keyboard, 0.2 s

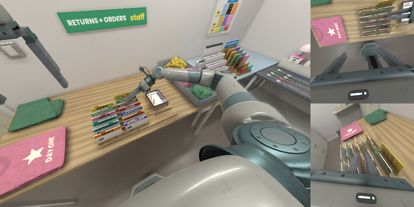R -178 482 466, -78 55 -30, -6 42 91, 26. L -325 183 210, 0 100 0, 89 0 46, 128. Base. Camera 1462, 0 75 66, 100 0 0

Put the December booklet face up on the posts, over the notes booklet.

R> a27 f4 s5 i6 q6 l2
